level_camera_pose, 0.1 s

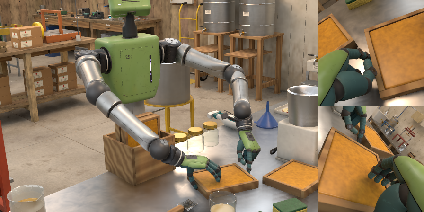R 147 743 1451, 37 93 3, 92 -37 8, 68, tips 13 1 124, 21 84 126, 4 85 125, -12 85 122, -28 87 109. L 293 749 1585, -31 95 -5, -47 -10 88, 0, tips 33 -78 95, 27 -111 121, 5 -40 64, -10 -38 59, -22 -37 55. Camera 1626, -1 30 96, 100 4 0
R537686613537593503592463508068t500500500i500500500m500500500r500500500l500500500 L573687646469595495453490588000t500500500i500500500m500500500r500500500l500500500

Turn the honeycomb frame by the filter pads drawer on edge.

R540686614538593503592462508056t503511501 L572687646469595495453490588000i502500499m500500501l500500501
